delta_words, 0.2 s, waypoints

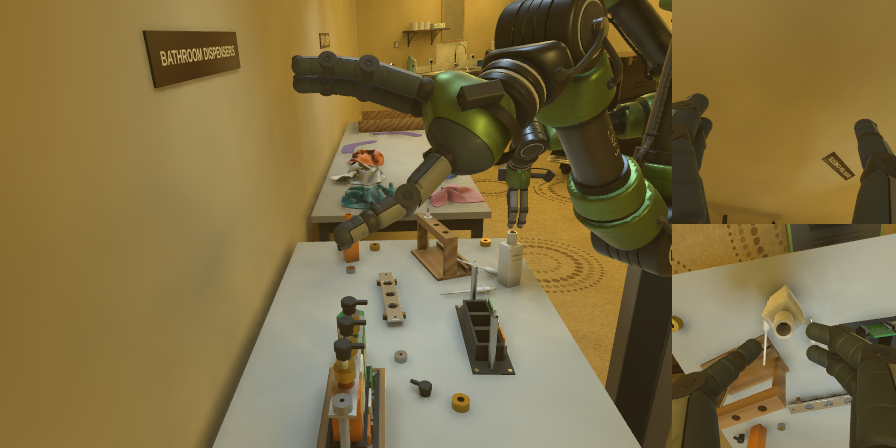R 427 460 1118, -1 100 1, -16 0 -99, 40, tips 0 -29 145, 12 28 146, -12 28 147. L -10 81 369, -98 8 -19, 19 73 -66, 126, tips 0 75 145, 12 -74 147, -12 -74 147. Base. Camera 653, -2 37 93, 100 7 0

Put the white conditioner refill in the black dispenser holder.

R right 2 down 11 away 1 ccw 1 tipright 1 close 1t500500500i500500500m500500500 L left 1 away 1 tipaway 0 B500500500
